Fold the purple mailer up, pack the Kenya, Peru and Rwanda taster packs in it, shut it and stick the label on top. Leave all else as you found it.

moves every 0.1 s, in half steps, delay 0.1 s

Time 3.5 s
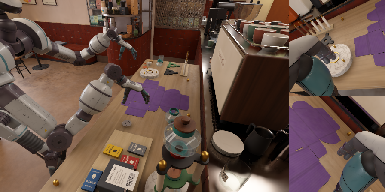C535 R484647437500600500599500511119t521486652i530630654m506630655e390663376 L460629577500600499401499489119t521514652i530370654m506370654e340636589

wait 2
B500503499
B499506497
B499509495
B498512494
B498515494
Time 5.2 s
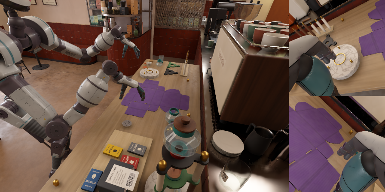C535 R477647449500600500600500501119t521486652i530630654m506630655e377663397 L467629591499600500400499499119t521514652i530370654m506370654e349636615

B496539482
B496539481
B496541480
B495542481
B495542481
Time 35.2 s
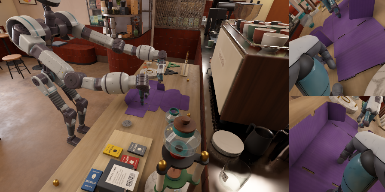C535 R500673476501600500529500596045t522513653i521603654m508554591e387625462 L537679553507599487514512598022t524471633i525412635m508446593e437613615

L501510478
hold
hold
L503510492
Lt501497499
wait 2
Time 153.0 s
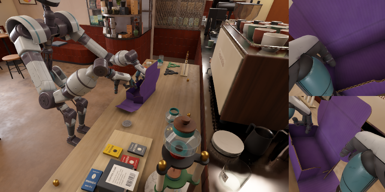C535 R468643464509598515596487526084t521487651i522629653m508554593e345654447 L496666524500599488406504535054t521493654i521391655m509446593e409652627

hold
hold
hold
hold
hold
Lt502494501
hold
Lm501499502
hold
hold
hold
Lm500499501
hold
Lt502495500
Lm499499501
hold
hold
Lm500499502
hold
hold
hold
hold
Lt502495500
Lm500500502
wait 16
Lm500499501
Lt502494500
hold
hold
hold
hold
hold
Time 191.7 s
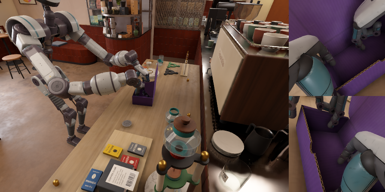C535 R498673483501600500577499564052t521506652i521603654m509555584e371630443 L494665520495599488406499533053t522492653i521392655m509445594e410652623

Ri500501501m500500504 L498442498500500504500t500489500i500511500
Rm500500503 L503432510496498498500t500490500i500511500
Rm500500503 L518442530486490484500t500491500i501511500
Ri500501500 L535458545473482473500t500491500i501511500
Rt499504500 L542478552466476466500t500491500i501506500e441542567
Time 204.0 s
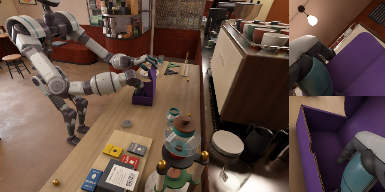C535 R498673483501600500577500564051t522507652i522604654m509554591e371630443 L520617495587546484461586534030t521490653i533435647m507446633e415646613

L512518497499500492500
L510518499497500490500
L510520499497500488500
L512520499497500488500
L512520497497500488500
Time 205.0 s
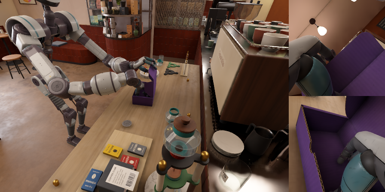C535 R498673483501600500577500564051t521507652i521604654m509554591e371630443 L519618496595527483479593530027t520488652i533435647m507446633e409653613

L512542499496502481500
L512542499497500488500
L512544497499500492500
L512538497499500494500
hold
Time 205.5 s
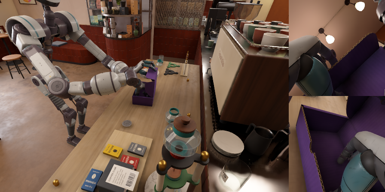C535 R498673483501600500577500564051t521507652i521604654m509554591e371630443 L518622496597515482491596528027t520488653i533435647m507446632e408654613

hold
Lt500501500
hold
L512522497
L512524497500500498500
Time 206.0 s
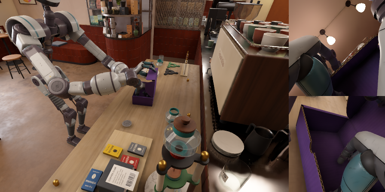C535 R498673483501600500577500564051t521507652i521604654m509554591e371630443 L518623496597514482492596528027t520487653i533435647m507445633e408654613

L512528497
L510532497499500496500
L510532497499500496500
hold
Li499506497m500504497
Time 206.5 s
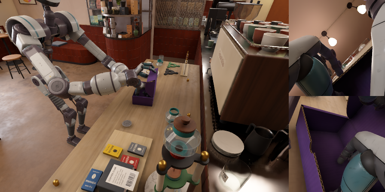C535 R498673483501600500577500564051t521507652i521604654m509554591e371630443 L518625496598510482495596527027t520488653i534432649m507448630e408654613

Li498510495m500503498
Li497512494m500502499
Li497512494
Lm500503497
R508510497 L511510495m501504496
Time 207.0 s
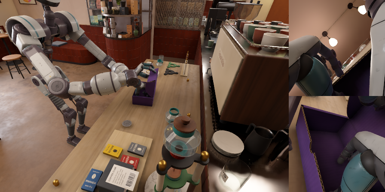C535 R498673483501600500577500564051t521507652i521604654m509554591e371630443 L518624496598510482495596526026t520488653i534435647m507449630e408654613

Lm501505495
Lm501504496
Lm501503496
L502514500500500500500m501503496
R500518498 L504518500m502503497
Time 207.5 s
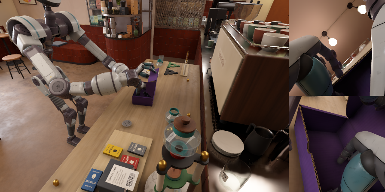C535 R499673483501600500577500564048t521511653i522604654m509554591e371630443 L519624495598510482495596526022t520489653i533438646m508454624e408654613

R496538498 L506524503i498507496
R492552499 L504530502504500502500t500501500m502502498
R492556497 Lt501500500i497508495m502502497
R494556497502500502500 Lt501500500i497510494
Lt500499500i497511493m501501499
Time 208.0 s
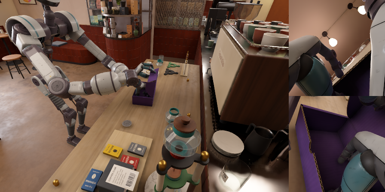C535 R498673483501600499577500563048t519512652i520606654m509554591e371630443 L518625496598510482495596526022t521489653i533437646m511456621e408654613

Li499506496m503506489
L512520497502500500500i498505497
R508508497 L508506497500500500500
hold
R506510499500500500500 L508504497
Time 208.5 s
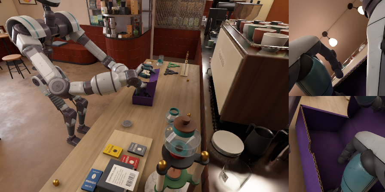C535 R499673483500600500577500564048t521511653i522604654m509554591e371630443 L519625495598510482495596526017t520488653i533439645m514462610e408654613

hold
hold
R500510498 Li498507496
Li498509495
R498520500 L504514500i497510494
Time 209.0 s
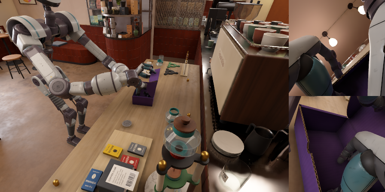C535 R499673483500600499577500564048t521511653i522605654m509554591e371630443 L519624495598510481495596526016t520488653i532441644m514462610e408654613

R492542499 L504520502
R488554499 L506524503504500502500
R490556499502500502500
Li500506496
hold
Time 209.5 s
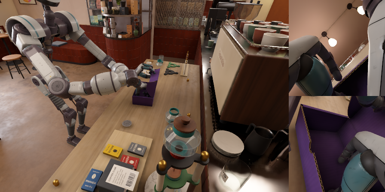C535 R498673483501600499577500563047t519513652i520607654m509554591e371630443 L518626496598510481495596527014t520488653i529444642m514462610e408654613

R494556497
hold
R506508497500500500500
hold
hold
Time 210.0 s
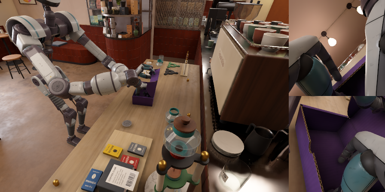C535 R499673483500600499578500563048t521511653i522605654m509554591e371630443 L519627495598511481495596527014t520488653i528445641m514462610e408655613

Li501505497
Li500507495
Li500508494
Li500509493
R502502498 Li499509493
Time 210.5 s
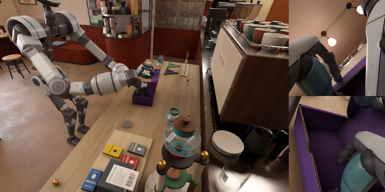C535 R499673483501600499577500563048t521511653i522605654m509554591e371630443 L519626495598511481495596527011t520488653i529451636m514462610e408654613

Li499508493
Li499508493
Li498507493
Li498507493
L500498502501498506500t501489501i502445526m491463538
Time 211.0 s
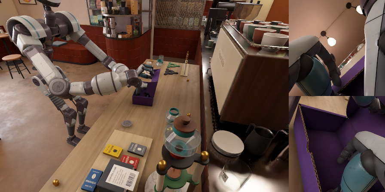C535 R499672482500600499578500563048t521511653i522605654m509554591e371630443 L519627495598511481495596527006t520488653i527461627m514462610e408654613

Rt500497500i500503500m500500501 L494482503504498517500t501492501i501425527m490447543
Rt500494500i500506500 L481466504505500529500t502497501i501419518m494446536e474524495
Rt500493500i500506500m500500502 L465458506506500535500t501505500i497459500e474522497
Ri500505500m500500501 L448464510507500539500i500499500m501481504e489508507
L432470514509500543500i501516501m501490501e507492521
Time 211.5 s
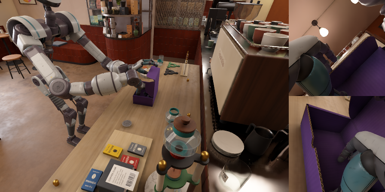C535 R499672482501600499577500563057t521505653i522611654m509554593e371630443 L513619497592534483472591531072t522485654i529381653m506404654e404658613

L421482518510500548500i501517501e517486524
R500506502 L418486526510500554500m500498500e522482519
R498502502 L426482541509498556500e527474511
R490504501502500500500 L446474560509496560500e534466506
R484498500 L470468577509494560500e542458499
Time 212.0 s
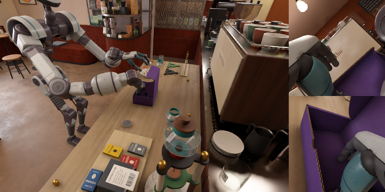C535 R499673483501600500577500563058t521504653i522612654m509554593e370630443 L494616506568572488436567536068t522486653i530398654m506398655e409652617

R484468500 L485462587509492562500e547452494
R486434498 L491462590509490562500e548448488
R478406495 L491460588507490559500e546446484
R463404489 L491466586507490557500e544448483
R450404478498500500500 L495472572506490549500
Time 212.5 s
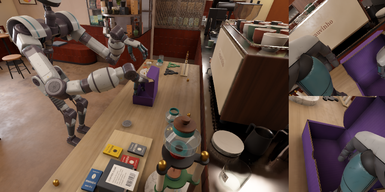C535 R493656482501600500578499563058t521504653i522612654m509554593e367626436 L488608528526597495410526535068t522486653i530398654m506398655e420641616

R443408469494498497500 L497476554506492537500
R439414456491498495500 L500488530504494521500
R436418448491500493500
R439418442491502493500 L502500502502498502500
R443416441491502493500
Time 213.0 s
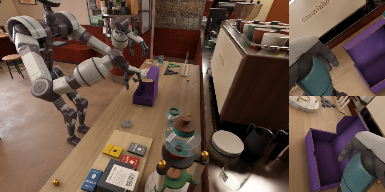C535 R477632469508599492578499563058t521504653i522612654m509554593e356620423 L487604535509600498406509532068t522486653i530398654m506398655e424636614

R451414440491504495500
R457414438491506495500
R463410439492508497500
R467414442494510497500
R474428452496508498500e481458473
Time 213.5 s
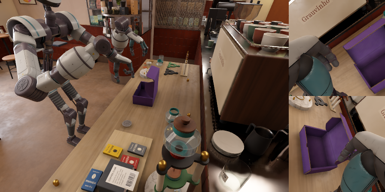C535 R467610453512598484582499558058t521504653i522612654m509554593e348610412 L487604535509600498406509532068t522486653i530398654m506398655e424636614

R480450463496506500500
R490474481
hold
R502502500500500500500
hold
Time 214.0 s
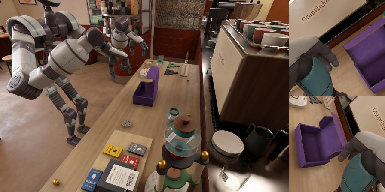C535 R465605450512598483583500556058t521504653i522612654m509554593e346606410 L487605535509600499406509532068t522486653i530398654m506398655e424636614

hold
hold
hold
R500500502 L498498500
R498496502 L496496501
R496494501 L494494503
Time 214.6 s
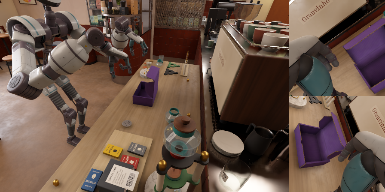C535 R465605450512598483583500556058t521504653i522612654m509554593e346606410 L487604535509600499406509532068t522486653i530398654m506398655e424636614

R494496501 L494494503
hold
R500500500
hold
hold
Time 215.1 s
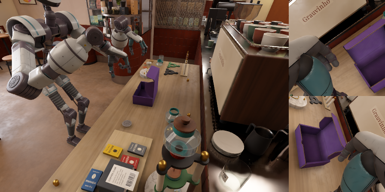C535 R464604450512598483583500556058t521504653i522612654m509554593e346605410 L486603536509600499406509532068t522486653i530398654m506398655e424635614

hold
B500499500
B501496501
B503492502
B505488503
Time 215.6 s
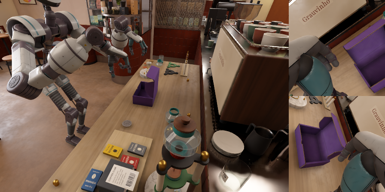C535 R465604449512598483582500557058t521504653i522612654m509554593e346605408 L486603535509600498405509531068t522486653i530398654m506398655e424635613

B506484504
B507481505
B508478506
B509475507
B510472507
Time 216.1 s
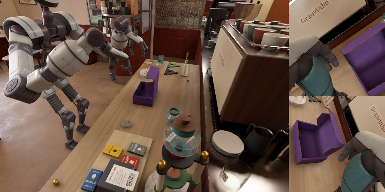C535 R468604442512598483581500558058t521504653i522612654m509554593e350605399 L487603528509600499405509530068t522486653i530398654m506398655e424635605

B511469508
B512467508
B513465509
B514463509
B514461510
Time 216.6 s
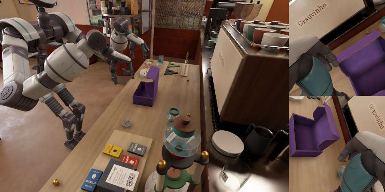C535 R472604429513598483580500560058t521504653i522612654m509554593e356605382 L489603515509600499404509527068t522486653i530398654m506398655e423636590

B515460511
B515459511
B516459511
B515458510
B515458511
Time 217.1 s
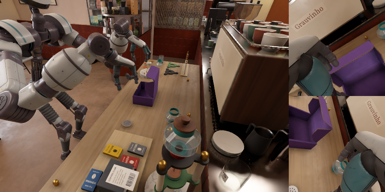C535 R479604413513598484577500563058t521504653i522612654m509554593e364605363 L492603500509600499403509523068t522486653i530398654m506398655e424635573

B515458511
B516459511
R500500500 B515460510
B514462510
B513463509
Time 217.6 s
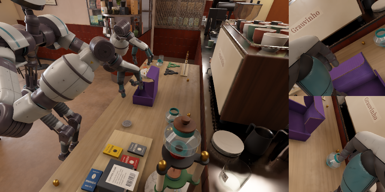C535 R486604398514598485575500566058t521504653i522612654m509554593e373605343 L496603486509600500402509520068t522486653i530398654m506398655e425636556

B513465509
B512467508
B512469508
B511472507
B509475507
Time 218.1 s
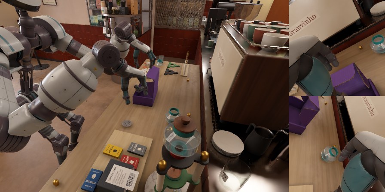C535 R492604386514598485573500568058t521504653i522612654m509554593e381605328 L499603474509600500402509517068t522486653i530398654m506398655e426635542

B508478506
B507481505
B506484504
B504488503
B503491502
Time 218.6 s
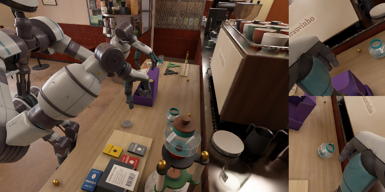C535 R495604379514598485572500570058t521504653i522612654m509554593e385605320 L501603467509600500402509515068t522486653i530398654m506398655e427635535

hold
hold
hold
hold
hold
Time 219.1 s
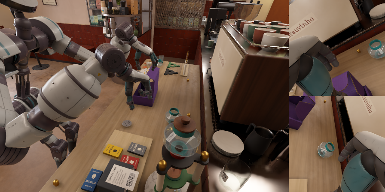C535 R495604379515598485572500570058t521504653i522612654m509554593e386605319 L501603467509600500402509515068t522486653i530398654m506398655e427635534

hold
R494516483498514500500 L493498521500504500500
R486532466496532500500t500496500i500503500 L486496549500510500500
R474552448494548497500t500493500i500507500 L480496582500516500500
R469560440492560497500t500490500i500509500 L474494600500520500500e470500599
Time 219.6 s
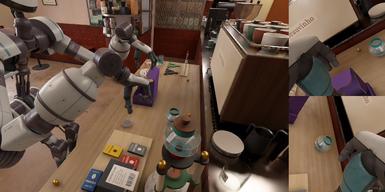C535 R493610372512597480584501555063t521501653i522615655m509554593e380607315 L499603475509600500403509521068t522486653i530398654m506398655e425637540

R468570432490566497500t500493500 L472494611500520500500e463490624
R470572430488566499500 L472494613500520502500e457486624
R471574428488566499500 L476498614500518502500e450478629
R473576428490566499500 L482498615500516502500e444474626
R474584434490560497500 L488502615e437462631
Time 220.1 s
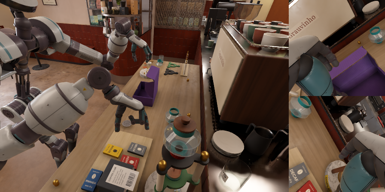C535 R485628354499595470600501500073t521494653i522622654m509554593e368612311 L493602503509600499407509537068t522486653i530398654m506398655e413633572

R479586445490550499500 L494504614498504502500e436468611
R486582466494532499500 L498506615e437480587
R496566487 L499506609e444492564
R500540498 L499506591e454494547
R500516500 L500504568
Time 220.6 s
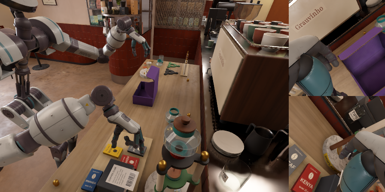C535 R481646346492594467597500476073t521494653i522622654m509554593e364619312 L491603531508600497408509539068t522486653i530398654m506398655e397628593

L501500538502500500500
R500502500
L500500500
hold
hold
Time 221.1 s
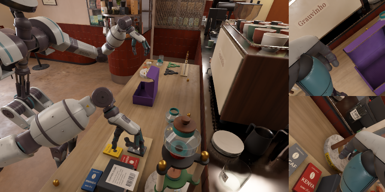C535 R481646346492594467597500476073t521494653i522622654m509554593e364618312 L491603536508600498408508539068t522486653i530398654m506398655e395627595

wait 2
R500500502
L502500500
hold
R500498500
hold
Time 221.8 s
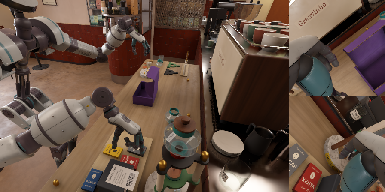C535 R481646346492594467597500476073t521494653i522622654m509554593e364618312 L491603536508600498408508539068t522486653i530398654m506398655e395627595

hold
R498518502
R496540501
R494560503500502500500
R494566503 L500500500
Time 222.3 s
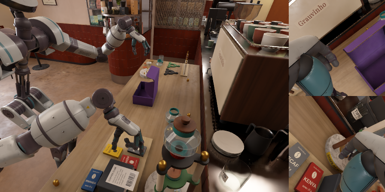C535 R481650347492594467597500476073t521494653i522622654m509554593e362621312 L491603536508600498408508539068t522486653i530398654m506398655e395627595

R494566503
R496560501
R498548500
R498542500e494508501
R498538500
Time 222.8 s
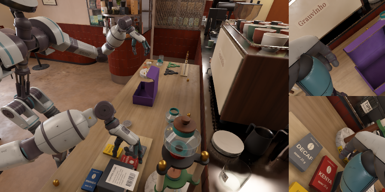C535 R480665347492594467597500475073t521494653i522622654m509554593e359626314 L491603536508600498408508539068t522486653i530398654m506398655e395627595

R500534500
R500520500500500500500
R500508500
hold
hold
